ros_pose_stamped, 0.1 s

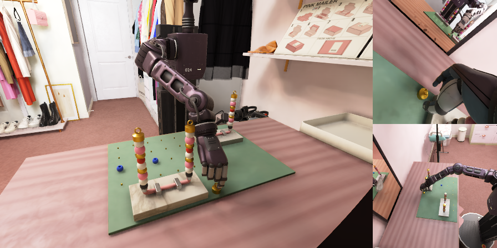R 689 -212 50, 0 0 -100, 99 -11 0, 22, tips 13 15 104, 13 64 106, 5 36 62, -8 34 56, -18 33 50. Base. Camera 992 -435 370, -83 38 -41, 41 91 1
pose: {position: {x: 0.6892, y: -0.2123, z: 0.0496}, orientation: {x: 0.745, y: 0.667, z: -0.001, w: 0.001}}
gripper: {position: 0.0221}
thumb: {thumb_x: 0.0127, thumb_y: 0.0151, thumb_z: 0.1043}
index: {index_x: 0.0129, index_y: 0.0635, index_z: 0.1056}
middle: {middle_x: 0.0048, middle_y: 0.0361, middle_z: 0.0621}
ring: {ring_x: -0.0080, ring_y: 0.0335, ring_z: 0.0557}
little: {little_x: -0.0183, little_y: 0.0332, little_z: 0.0495}
base: {forward: 0.0000, left: 0.0000, turn_left: 0.000}

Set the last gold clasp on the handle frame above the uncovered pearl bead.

pose: {position: {x: 0.6920, y: -0.2073, z: 0.0296}, orientation: {x: 0.745, y: 0.667, z: -0.001, w: 0.001}}
gripper: {position: 0.0218}
thumb: {thumb_x: 0.0132, thumb_y: 0.0149, thumb_z: 0.1043}
index: {index_x: 0.0128, index_y: 0.0637, index_z: 0.1054}
middle: {middle_x: 0.0048, middle_y: 0.0366, middle_z: 0.0618}
ring: {ring_x: -0.0081, ring_y: 0.0339, ring_z: 0.0552}
little: {little_x: -0.0179, little_y: 0.0332, little_z: 0.0492}
base: {forward: -0.0001, left: 0.0000, turn_left: 0.000}
